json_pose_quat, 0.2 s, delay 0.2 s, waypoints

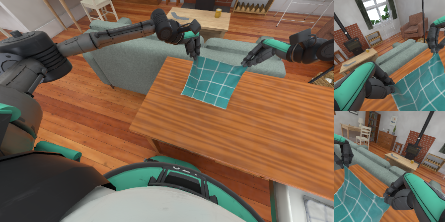R 589 -186 958, 9 42 -90, 95 24 21, 0, tips 15 42 125, 22 51 126, 4 50 127, -13 47 121, -27 49 109. L 599 21 954, 7 -38 -92, -92 33 -20, 0, tips 13 -40 125, 21 -51 126, 4 -51 126, -13 -47 121, -27 -49 110. Base. Head 15 54. Camera 123 19 1277, 46 15 -87, 26 -97 -3
{"right": {"position": [0.589, -0.186, 0.958], "rotation": [0.092, -0.584, -0.781, -0.202], "gripper": 0.000, "thumb": [0.015, 0.042, 0.125], "index": [0.022, 0.051, 0.126], "middle": [0.004, 0.050, 0.127], "ring": [-0.013, 0.047, 0.121], "little": [-0.027, 0.049, 0.109]}, "left": {"position": [0.599, 0.021, 0.954], "rotation": [0.080, 0.549, -0.813, 0.178], "gripper": 0.000, "thumb": [0.013, -0.040, 0.125], "index": [0.021, -0.051, 0.126], "middle": [0.004, -0.051, 0.126], "ring": [-0.013, -0.047, 0.121], "little": [-0.027, -0.049, 0.110]}, "base": [0.000, 0.000, 0.000], "head": [0.263, 0.942]}

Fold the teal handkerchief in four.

{"right": {"position": [0.591, -0.186, 0.953], "rotation": [0.094, -0.586, -0.780, -0.199], "thumb": [0.017, 0.063, 0.116], "index": [0.020, 0.040, 0.122], "middle": [0.005, 0.042, 0.123]}, "left": {"position": [0.605, 0.020, 0.950], "rotation": [0.082, 0.551, -0.812, 0.175], "thumb": [0.017, -0.063, 0.117], "index": [0.020, -0.040, 0.122], "middle": [0.005, -0.046, 0.123], "ring": [-0.013, -0.048, 0.121]}, "head": [0.249, 0.944]}
